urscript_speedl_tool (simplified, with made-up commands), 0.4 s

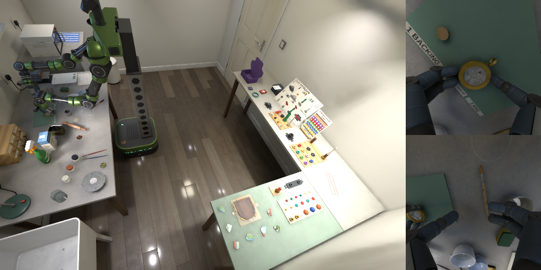R -1318 1250 1232, 1 100 0, -40 1 92, 47, tips 0 -33 130, 12 32 131, -12 32 131. L -1196 1329 1078, 0 100 0, -98 0 18, 53, tips 0 37 133, 12 -34 134, -12 -34 134. Base. Camera 1342, 11 80 59, 99 -14 0

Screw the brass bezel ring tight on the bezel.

right: speedl(in_tool([0.000, 0.000, 0.000, 0.00, 0.00, 0.00]), a=5)
right: rq_move(158)
right: set_thumb([0.000, 0.000, 0.000])
right: set_index([0.000, 0.000, 0.000])
right: set_middle([0.000, 0.000, 0.000])
left: speedl(in_tool([0.000, 0.000, 0.000, 0.00, 0.00, 0.00]), a=5)
left: rq_move(217)
left: set_thumb([0.000, -0.060, -0.025])
left: set_index([0.000, 0.024, -0.002])
left: set_middle([0.000, 0.025, -0.002])
set_base([0.000, 0.000, 0.000])
